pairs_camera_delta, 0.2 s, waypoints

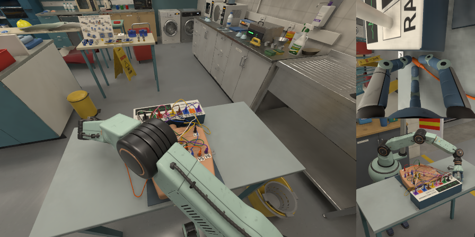R -268 50 747, 28 4 96, -29 96 5, 18, tips 0 -18 147, 15 7 146, -15 7 146. Base. Head -13 46. Camera 587, 0 -70 -72

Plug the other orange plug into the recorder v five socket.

position x=+0 y=+1 z=+2 rotation rx=-0.1 ry=+0.1 rz=+0.0 grip=-18 thumb thumb_x=+0 thumb_y=+0 thumb_z=+0 index index_x=-10 index_y=-3 index_z=-4 middle middle_x=+10 middle_y=-3 middle_z=-3 | head pan=+0.1 tilt=+0.0
